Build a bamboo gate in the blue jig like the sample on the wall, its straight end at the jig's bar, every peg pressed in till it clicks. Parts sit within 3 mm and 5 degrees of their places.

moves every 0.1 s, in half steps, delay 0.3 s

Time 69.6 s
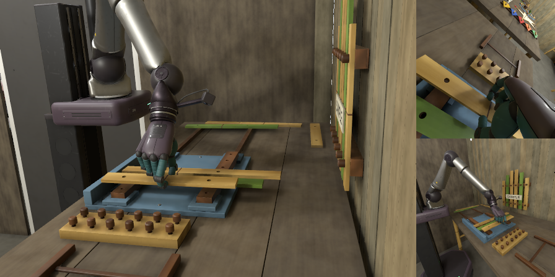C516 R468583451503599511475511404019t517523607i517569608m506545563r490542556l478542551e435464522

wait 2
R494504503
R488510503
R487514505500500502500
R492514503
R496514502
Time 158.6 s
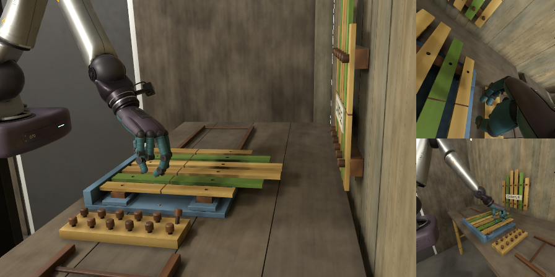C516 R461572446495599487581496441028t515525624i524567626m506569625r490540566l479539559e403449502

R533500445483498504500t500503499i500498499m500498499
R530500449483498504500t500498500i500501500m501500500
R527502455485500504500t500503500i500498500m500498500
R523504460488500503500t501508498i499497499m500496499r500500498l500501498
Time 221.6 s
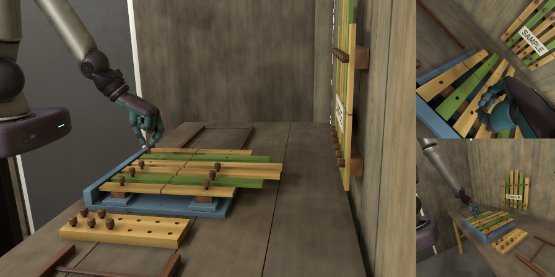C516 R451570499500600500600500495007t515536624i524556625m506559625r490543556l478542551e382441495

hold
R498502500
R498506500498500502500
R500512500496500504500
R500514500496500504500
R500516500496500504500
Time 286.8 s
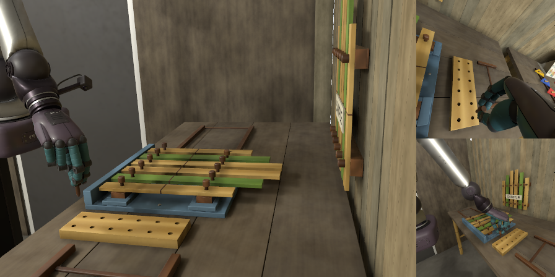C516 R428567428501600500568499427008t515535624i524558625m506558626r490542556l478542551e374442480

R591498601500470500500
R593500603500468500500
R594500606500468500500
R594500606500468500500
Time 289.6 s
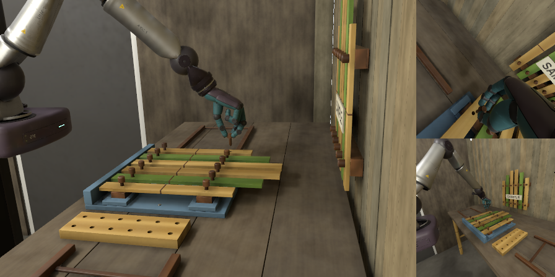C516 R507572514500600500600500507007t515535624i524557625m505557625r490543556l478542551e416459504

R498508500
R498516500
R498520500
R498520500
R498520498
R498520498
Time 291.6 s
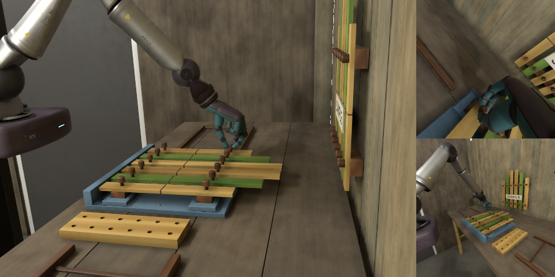C516 R507580514500600500600500507009t514534624i524557624m505558625r490543556l478542551e420463503

Rt501498500m501504500r500498507l501498505
R498496498i500501500m501501500r500499503l500499503
R498488498r500500502
R498480498r500500502l500500502
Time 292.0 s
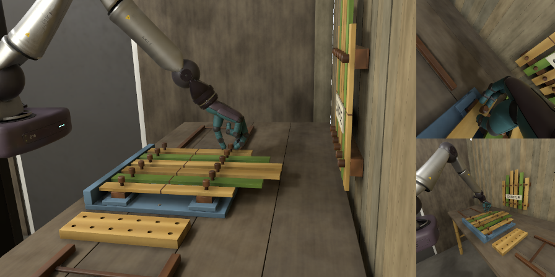C516 R507581514499600501600501507022t515528624i524564625m505565625r490542558l478541553e421463503

R498468500
R498462500
R498464500r500500502l500500502
R496470498r500500502
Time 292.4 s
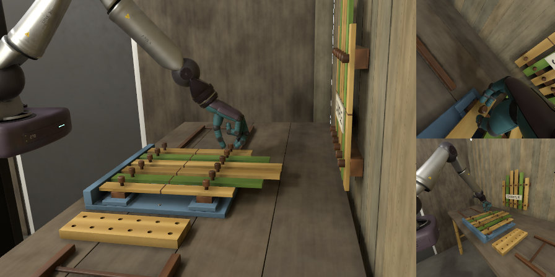C516 R507579514499600501600501507023t515528624i524565625m506566625r490541562l478540556e420462503

R498480498r500500502
hold
Rr500499501l501499501
hold
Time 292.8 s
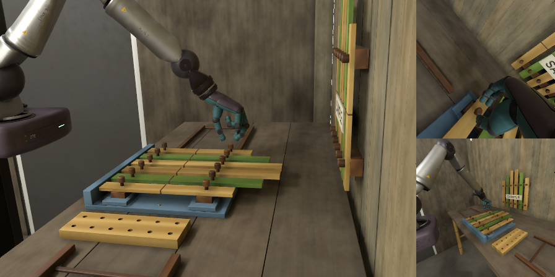C516 R507574514499600501600501507023t515528624i524565625m506566625r490541565l478540559e417460503

hold
hold
hold
R496498498
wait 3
R498498498i500501500
Rt515505500i501511502m500505502r500500501
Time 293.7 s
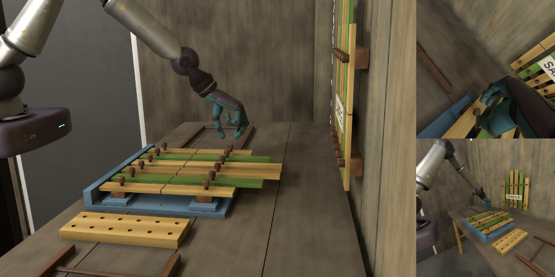C516 R507572514499600501600501507023t515528624i524565625m506566625r490540566l479539560e416459503

Rt539524492i503536499m500522505r499501517l500500505
Rt549543477i503561485m500556498r496527548l496508529
Rt536556461i502562472m498569485r492579546l487541544
Rt504557455i500538477m498556479r493598517l478575525
Rt489539468i499517486m498529482r496574489l483572500
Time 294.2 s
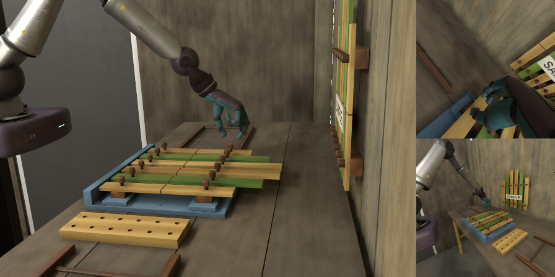C516 R507572514499600501600501507028t531533624i525579627m507573628r490539570l479539561e416459503

Rt491518484i500506494m499511491l493536490
Rt497502499i496493507m499499500r500509492l500511492
Rt499485511i491463524m499458518r501482510l500497502
Rt490471515i491430528m500412502r504430512l507462510
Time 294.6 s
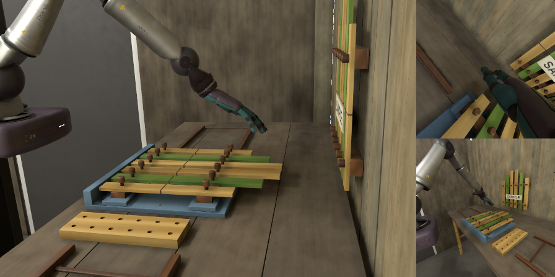C516 R507572514499600501600501507026t560602575i526640601m505646610r482636606l459612595e416459503

Rt477458510i495420515m502406466r507404479l516429492
Rt467457497i499444502m503440453r506425454l517433467
Rt475469494i501475497m502481467r504469453l519466457
Rt485482494i500495499l508493475
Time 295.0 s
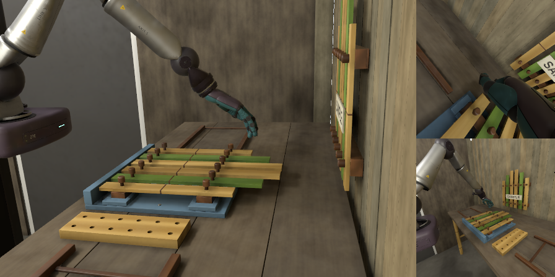C516 R507572514499600501600501507000t552584587i517592628m504581622r485593620l461592603e416459503

Rt495494497i500499500m500499494r500500492l500500491
Rt498498499i500498499m500500495r500500497l500500497
R498508496t498498499i500495498
R501520494498500498500i500496499
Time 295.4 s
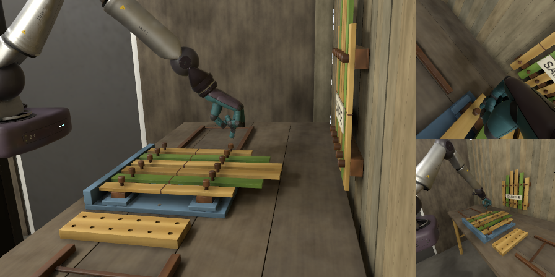C516 R507572514499600501600501507000t523546582i517553626m506543579r490540569l478538563e416459503

R501526494i501496499l500500499
R500526496
R498524498i500499500
R498522498
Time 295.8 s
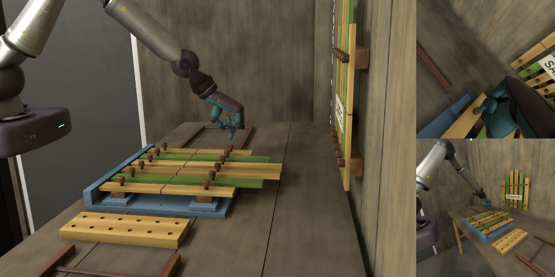C516 R507574513500600500600500507000t521545581i517549625m506544574r490540567l478539560e417460503

R496524500
R494530497i499503501
R494532497i499503501
R492532497i499504501
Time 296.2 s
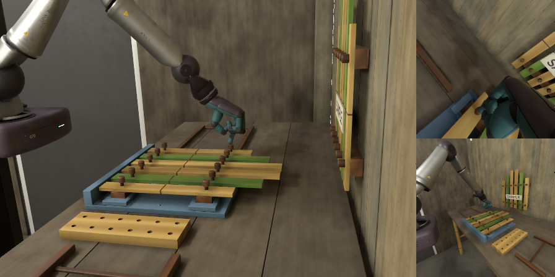C516 R508577513501600500600499507000t521544581i518545624m506544574r490540566l478539560e419462503

R492526499i499505502
Ri499507502
Ri498509503
Ri498510504
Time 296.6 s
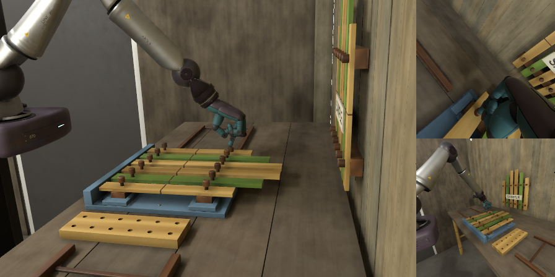C516 R508579513501600500600499507000t521544581i518543623m506544574r490540566l478539560e421463503

hold
Ri498511504
R490512499
R490490499
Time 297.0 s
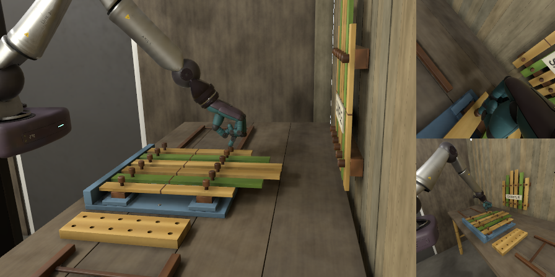C516 R509579513502600500600498507000t521544581i518542622m506544574r490540566l478539560e421463503

R491476493i498512504
R490466481500504502500i498511503
R487468458500508500500i500501500
R479478435500512500500i501496499
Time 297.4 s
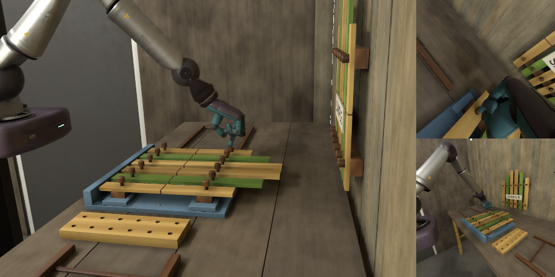C516 R507579513500600500600500507000t521544581i517548625m506544574r490540566l478539560e420463503

R478494429500514500500i501495499
R483506442500512500500
R488514462
R492522481
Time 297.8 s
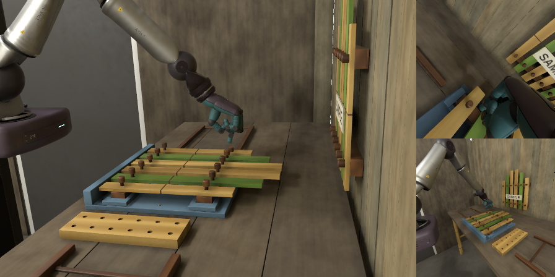C516 R506575507500600500600500503000t521544581i517550625m506544574r490540566l478539560e417459501

R495524491
R496526498
R494532497i500499500
R494536497
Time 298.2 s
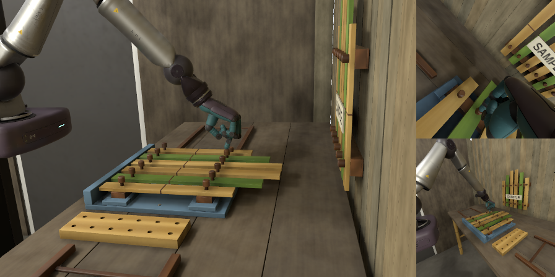C516 R504577500500600500600500498000t521544581i517547624m506544574r490540566l478539560e417459498

R494534497i499502501
hold
hold
Ri499506502
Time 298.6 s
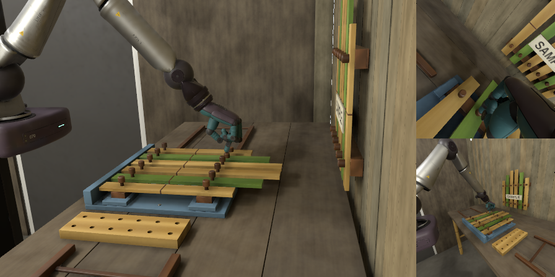C516 R505579500501600500600499498000t521544581i518544623m506544574r490540566l478539560e418461498

Ri498508503
Ri498509503
R488520499i498510503
R488502497
R491482495i498508503
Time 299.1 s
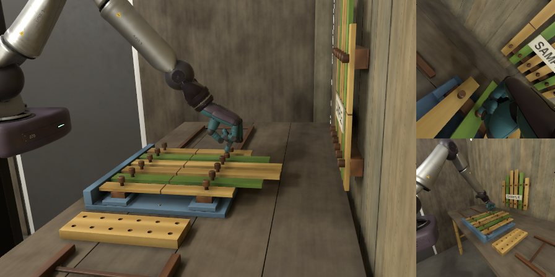C516 R505579500502600500600498498000t521544581i518543623m506544574r490540566l478539560e419462497

R490470485500502502500i498508502
R490464469500506500500i499507502
R482472448500512500500i500499500
R478486431500514500500i501496499
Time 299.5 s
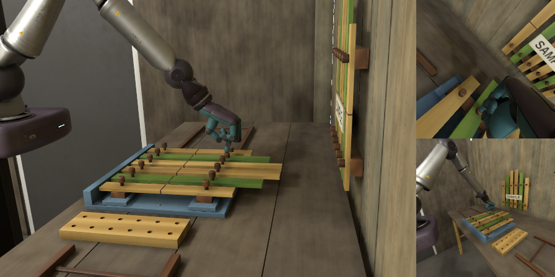C516 R504579500500600500600500498000t521544581i517547624m506544574r490540566l478539560e418461497

R479500435500514500500
R486510450500510500500
R491518473
R496524485
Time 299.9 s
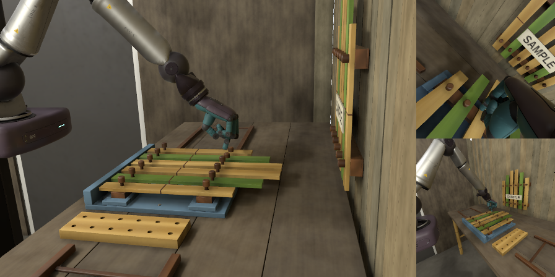C516 R501575491500600500600500492000t521544581i517550625m506544574r490540566l478539560e414458495

R496526496
R496528498i500498499
R494534499
R492538499
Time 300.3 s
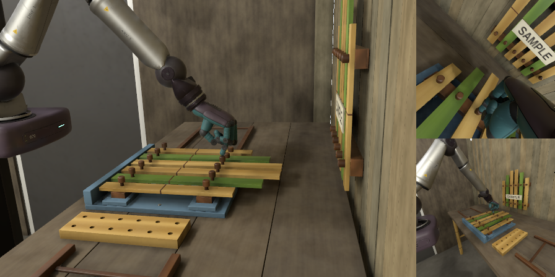C516 R500577486500600500599500488000t521544581i518548624m506544574r490540566l478539560e415458492

hold
Ri499505502
Ri499506503
Ri499507503
